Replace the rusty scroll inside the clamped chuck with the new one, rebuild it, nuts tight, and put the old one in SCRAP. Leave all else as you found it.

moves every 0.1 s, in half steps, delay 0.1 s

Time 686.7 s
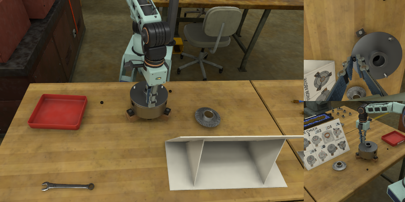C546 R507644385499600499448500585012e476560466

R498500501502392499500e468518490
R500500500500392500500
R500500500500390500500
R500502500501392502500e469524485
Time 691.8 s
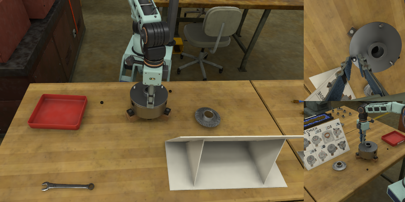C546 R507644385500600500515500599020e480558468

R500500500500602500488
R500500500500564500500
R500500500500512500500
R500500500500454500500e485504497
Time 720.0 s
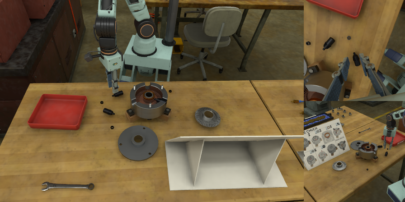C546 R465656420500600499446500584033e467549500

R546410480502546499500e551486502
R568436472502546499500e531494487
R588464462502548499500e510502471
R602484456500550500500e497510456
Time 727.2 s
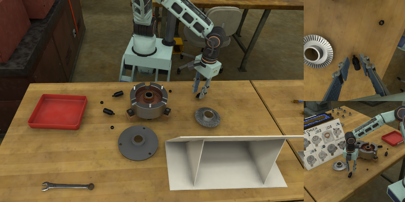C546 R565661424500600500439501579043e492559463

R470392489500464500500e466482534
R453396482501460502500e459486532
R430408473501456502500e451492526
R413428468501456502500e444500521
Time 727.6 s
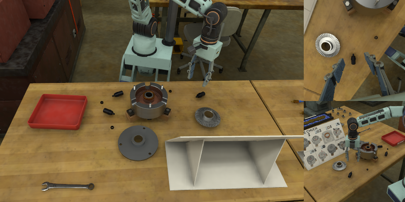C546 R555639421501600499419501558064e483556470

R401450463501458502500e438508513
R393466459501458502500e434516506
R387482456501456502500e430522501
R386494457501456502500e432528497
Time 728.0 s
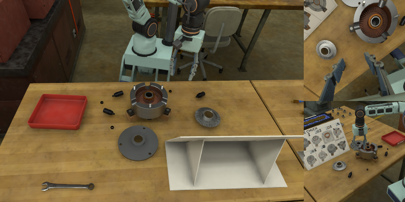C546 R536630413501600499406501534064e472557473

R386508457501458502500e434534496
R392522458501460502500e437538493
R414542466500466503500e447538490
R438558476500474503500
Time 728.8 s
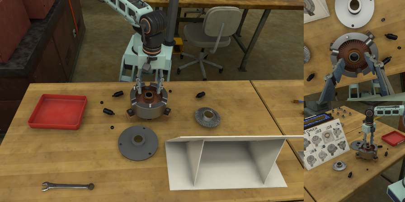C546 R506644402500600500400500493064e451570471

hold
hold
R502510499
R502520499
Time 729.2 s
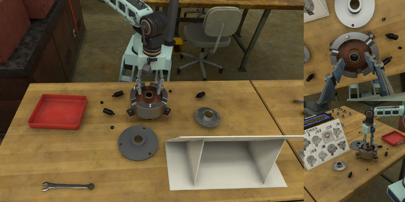C546 R506645402500600500400500493064e451570471

R499522498e492510494
R498518501
R500510500
hold
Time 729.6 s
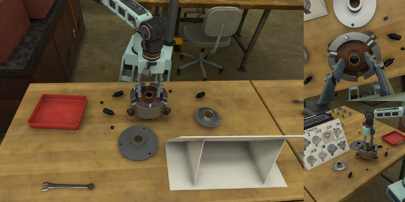C546 R506649402500600500400500493064e450572469

hold
R500500500500500500460
R500500500500500500460
R500500500500500500460
R500500500500500500460
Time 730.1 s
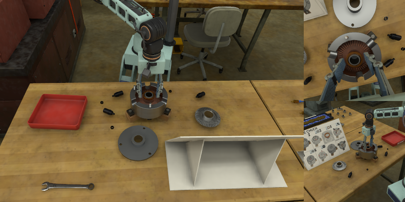C546 R506649402500600500400500493056e450572469

R500500500500500500490
R500500500500500500490
R500500500500500500490
hold
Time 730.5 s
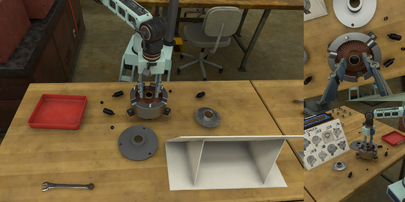C546 R506649402500600500400500493049e450572469

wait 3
R500478500
R500454500
R501436502e510484512
R505432503e512484511
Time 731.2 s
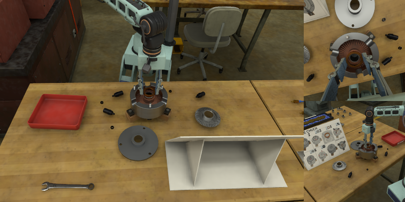C546 R506643402500600500400500493049e451570470

R525440511e521482506
R551454520e530480501
R582476533e539478496
R603498542e545480491
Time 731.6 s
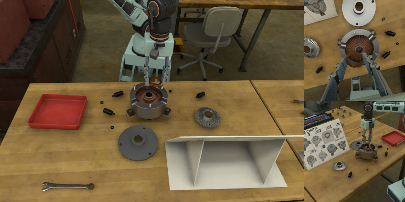C546 R514631405500600500400500493049e455566472

R605524545e544486484
R600548541e540494479
R585574536e534504472
R567596527e526514465
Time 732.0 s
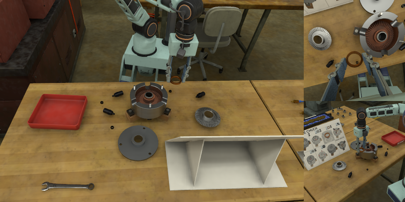C546 R538641415499600500400499493049e467563466

R544610518e515522462
R527616511e511526460
R512604505e506528464
R504586502e502524472
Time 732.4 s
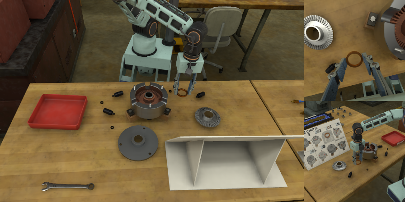C546 R545661418499600501400499493049e471567460

R500558500e502518480
R500534500e500510487
R498514501e499504496
R500504500e500502500
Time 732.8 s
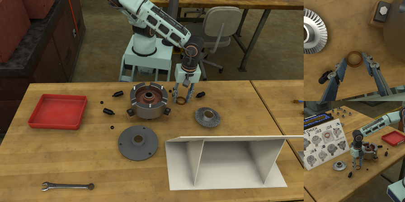C546 R545672418500600501400500493050e471571455

Re500502500
hold
R500502500500500500514
hold
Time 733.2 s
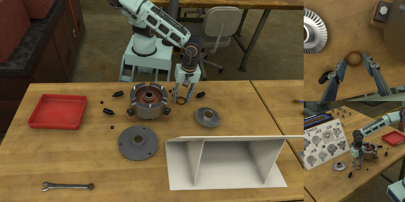C546 R545672418500600500400500493051e471571455

R500500500
hold
hold
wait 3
R500476500
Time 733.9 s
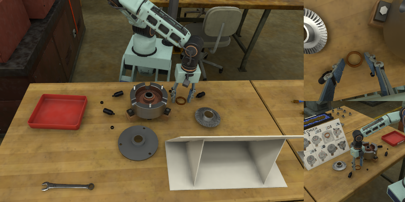C546 R545672418500600500400500493064e471571455

R499450498
R493420498e490478529
R489402496e487476534
R479390491e485476538
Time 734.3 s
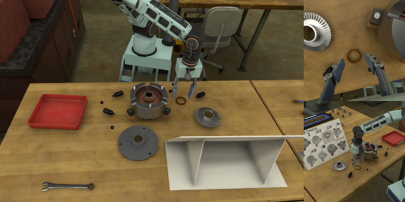C546 R545662418500600500400500493064e470568459

R468392487e484478537
R449402480e477486535
R432416471e470492530
R412440464e462502524
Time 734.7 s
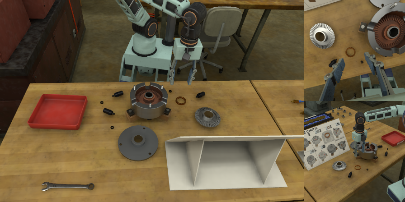C546 R538639415501600500400501493064e466563467

R399464457e457510518
R396492457e455518512
R404518460e458522506
R426546468e463524500
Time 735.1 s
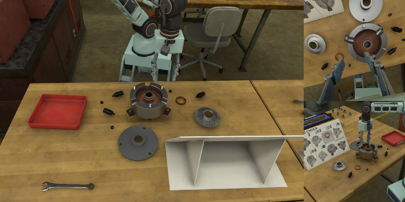C546 R515631406501600500400501493064e455566472

R455564480e472522495
R479562491e481518493
R493548498
R500526500
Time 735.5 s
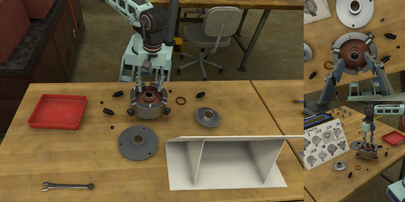C546 R506643402500600501400500493064e450570470

hold
hold
hold
R500514500
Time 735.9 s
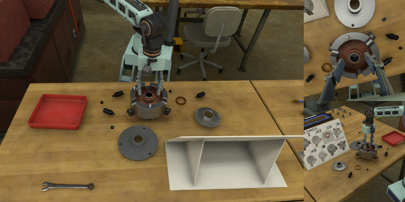C546 R506645402500600500400500493064e450570470

R500530500
R500536500
R500532500
R500518500
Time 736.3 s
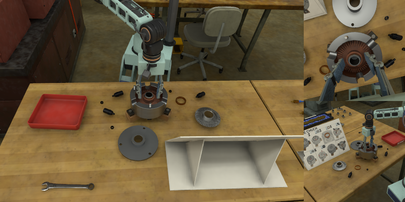C546 R506651402500600500400500493064e450572469

hold
hold
R500500500500500500460
R500500500500500500460
R500500500500500500460
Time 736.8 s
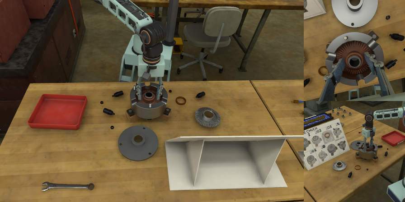C546 R506653402500600500400500493062e450572469

R498500501500500500460
R500500500500500500460
R500500500500500500490
R500500500500500500490
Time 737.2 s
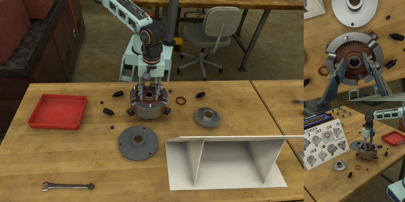C546 R506653402500600500400500493049e450572469

R500500500500500500490
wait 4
R500486500e497500503
R500468500e500496506
R500444500e506488510
R501424502e510482515
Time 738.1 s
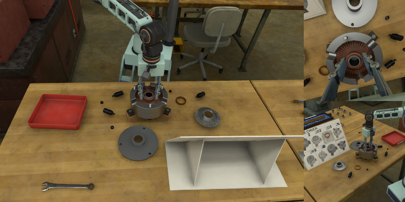C546 R506651402500600500400500493049e449572469

R501420502
R500424500
R497440500
R490456498
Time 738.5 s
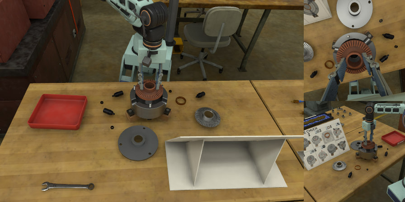C546 R506636402500600501400500493049e452568472

R465472496498504501500
R434482493500510500500e474504519
R407488489499516498500e464512522
R396494485500520500500e465512524
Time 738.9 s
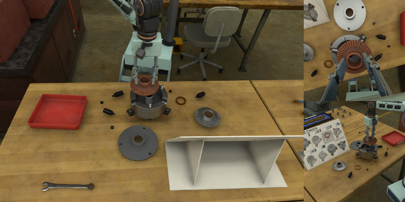C546 R496630401500600500400500498049e448568476

R395496487500522500500
R396496485500522500500
R392498486500520503500e476512515
R395498487500520503500e476516509
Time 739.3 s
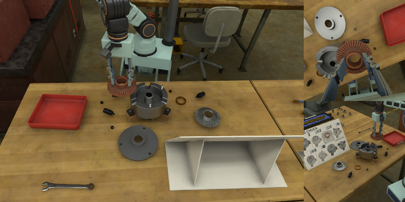C546 R473630398501600500401501514049e442571480

R395502487500522500500
R395504487500522500500
R396508485498520501500e480522498
R395512487498520501500e479526494
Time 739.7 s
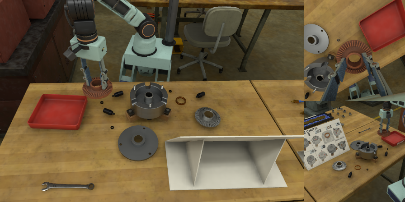C546 R452632395501600500404501528049e439573481

R398518487498522501500e479528491
R398524487500522503500
R403536487500522503500
R412546488498520501500
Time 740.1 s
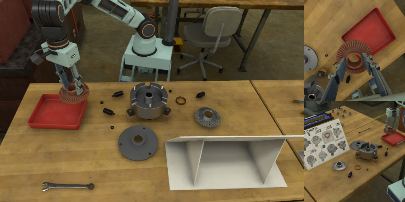C546 R427638391500600500411500545049e433582478

R431556490498518501500
R452560493500514500500e479538491
R476550497500508500500
R490534498498504501500
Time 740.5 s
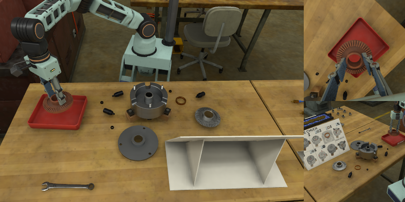C546 R414650390501600500416500555049e430588476

R500512500
hold
hold
hold
hold
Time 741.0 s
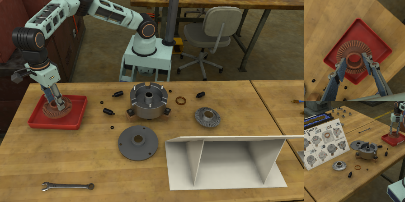C546 R412656389500600500417500556049e428590476

R504492502
R504490502
hold
hold
hold
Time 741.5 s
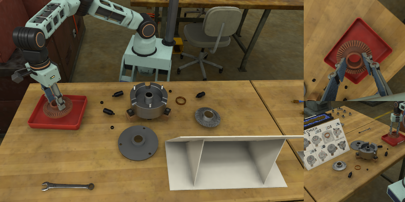C546 R413655389500600500417500556049e428590476

R501508502
R500524503
R500532503
R500532503
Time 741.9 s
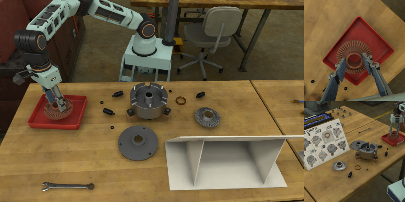C546 R413659389500600499417500556049e428591477

R500528503
R498524501e492516499
R500510500
R503498500
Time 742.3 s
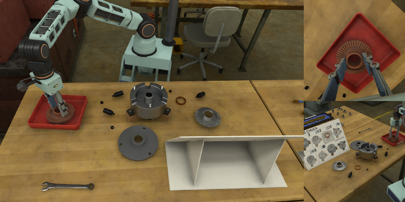C546 R412667390500600500417500556049e426594477

hold
hold
R501500502500500500514
R501498502
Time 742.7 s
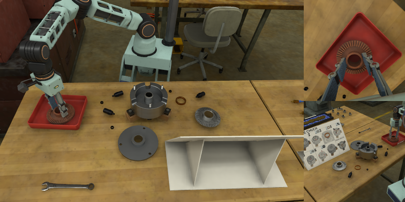C546 R412667390500600500417500556049e426594477

hold
hold
hold
hold
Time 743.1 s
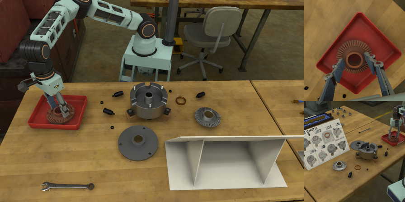C546 R413667390500600500417500556063e426594477

hold
hold
R499500498
R499502498
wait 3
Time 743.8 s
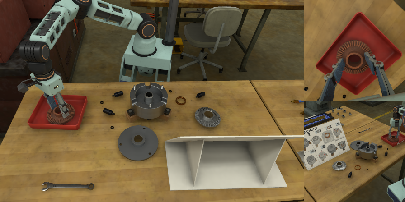C546 R412667390500600500417500556063e426594477

R500474500
R504446499500498500500
R527420501500492500500
R551410502500484500500e523462502
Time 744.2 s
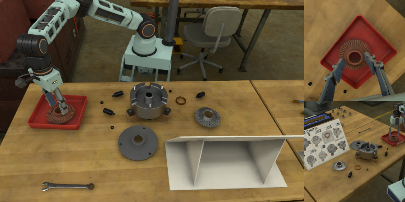C546 R415657390500600499416500554063e428589477

R578416503502480499500e525460502
R599434503502478499500e528458502
R615450503501476502500e528462502
R620460503500476500500e527468498
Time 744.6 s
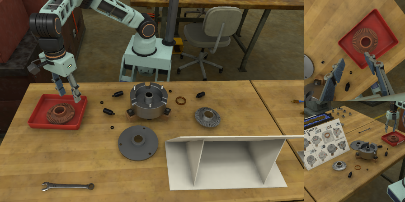C546 R432643390500600499409500542063e433583478

R620472503502476499500e526474494
R622480502502476499500e528478487
R625484502502476499500e530482483
R623488504500476497500e530486480
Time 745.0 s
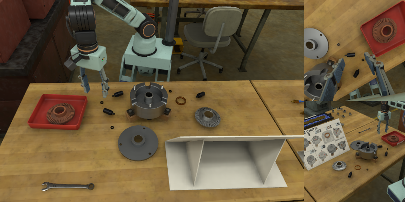C546 R458637391499600500403499524063e439576477

R625492502500476497500e531488474
R623496504502478499500e534490469
R626496504502476499500e539492465
R625498502499476498500e542498462
